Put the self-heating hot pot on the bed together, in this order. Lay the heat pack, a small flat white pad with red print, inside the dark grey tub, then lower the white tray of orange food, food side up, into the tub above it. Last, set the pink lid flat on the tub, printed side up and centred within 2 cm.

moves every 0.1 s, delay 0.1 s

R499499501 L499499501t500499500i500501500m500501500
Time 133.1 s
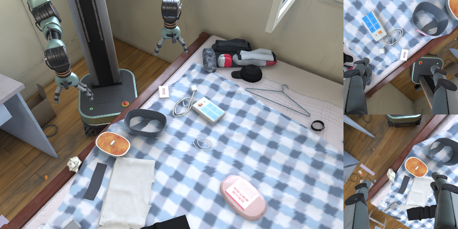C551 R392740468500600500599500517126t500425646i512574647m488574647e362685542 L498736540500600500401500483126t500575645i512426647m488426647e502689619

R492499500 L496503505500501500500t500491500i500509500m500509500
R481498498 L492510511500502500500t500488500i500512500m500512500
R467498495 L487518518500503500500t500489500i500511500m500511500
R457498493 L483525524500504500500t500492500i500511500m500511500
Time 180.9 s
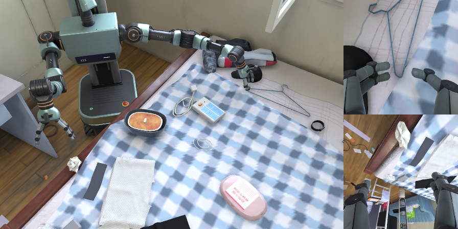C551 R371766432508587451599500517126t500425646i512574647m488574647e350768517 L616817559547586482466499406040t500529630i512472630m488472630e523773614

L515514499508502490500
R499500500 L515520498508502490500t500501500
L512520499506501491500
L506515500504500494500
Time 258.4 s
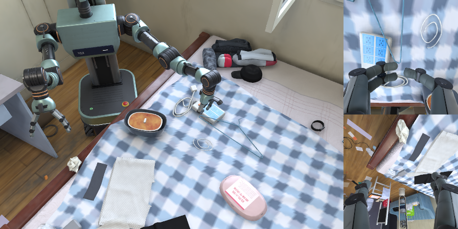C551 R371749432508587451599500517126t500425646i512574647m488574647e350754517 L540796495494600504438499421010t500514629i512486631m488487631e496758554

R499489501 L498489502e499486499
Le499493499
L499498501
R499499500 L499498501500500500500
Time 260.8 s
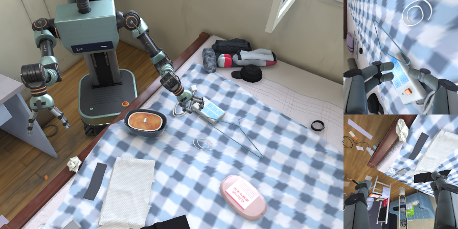C551 R371746432508587451599500517126t500425646i512574647m488574647e350748517 L533806503567570476429570509025t500522629i512479631m488479631e487800586

L500526504507507492500
L502524502
L503515500
L501506500
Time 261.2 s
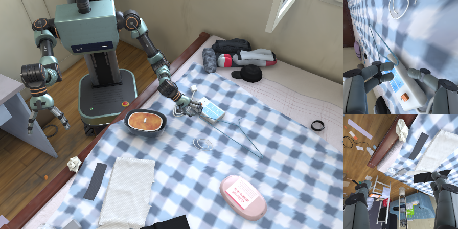C551 R371746432508587451599500517126t500425646i512574647m488574647e350748517 L534816504572566476438575521025t500522629i512479631m488479631e482806591

hold
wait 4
L500499500
hold
hold
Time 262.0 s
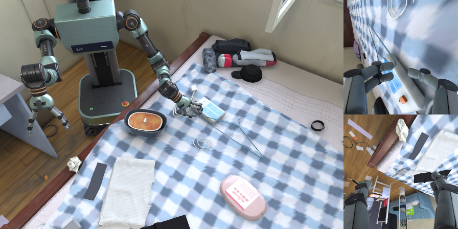C551 R371746432508587451599500517126t500425646i512574647m488574647e350748517 L534818504571566476438575521025t500522629i512479631m488479631e482806592

L500498500
L503498499500499500500
L507498498
L510499497500499500500
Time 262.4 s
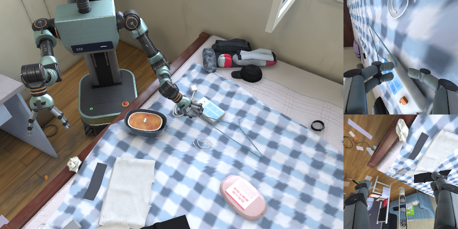C551 R371746432508587451599500517126t500425646i512574647m488574647e350748517 L535818503572566477437575520025t500522629i512479631m488479631e482806591

L511499497500499500500
L511500498
L511500499
L511500498
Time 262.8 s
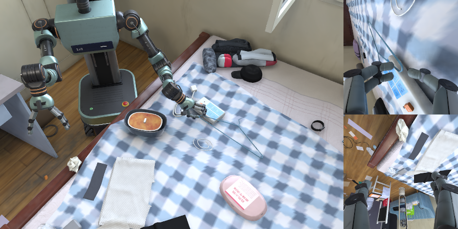C551 R371746432508587451599500517126t500425646i512574647m488574647e350748517 L540818502572566478437575520025t500522629i512479631m488479631e484804589

L509500498
L505500499
hold
hold
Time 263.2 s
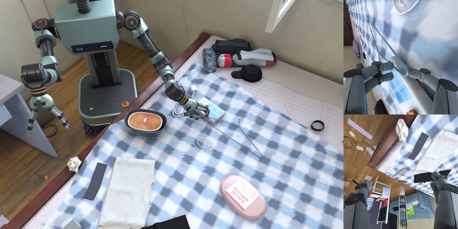C551 R371746432508587451599500517126t500425646i512574647m488574647e350748517 L543819501572566478437575520025t500522629i512479631m488479631e486803589

hold
Lt500494500i500506499m500505500
hold
L499499500t500495500m500505500
Lt500497500i500505500m500505500
Li500505500m500505500
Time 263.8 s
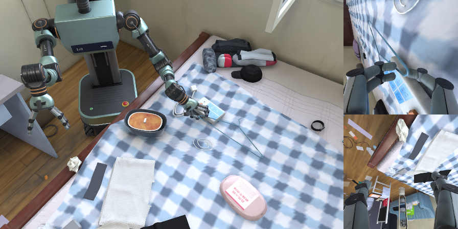C551 R371746432508587451599500517126t500425646i512574647m488574647e350748517 L543819501572566478437575520015t500517629i512485630m488484631e486803589

Lt500497500i500505500m500505500
Lt500497500i500505500m500505500
Lt500496500i500505500m500505500
Lt500496500i500505500m500505500
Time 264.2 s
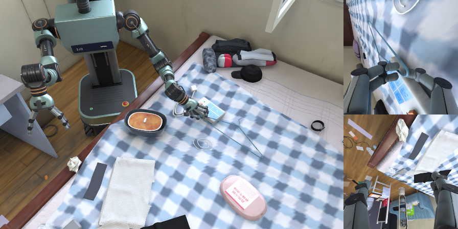C551 R371746432508587451599500517126t500425646i512574647m488574647e350748517 L543819501572566478437575520007t500514630i512490630m488489631e486803589

Lt500496500i500504500m500505500
Lt500496500
Lt500495500
Lt500499499i500501499m500502499
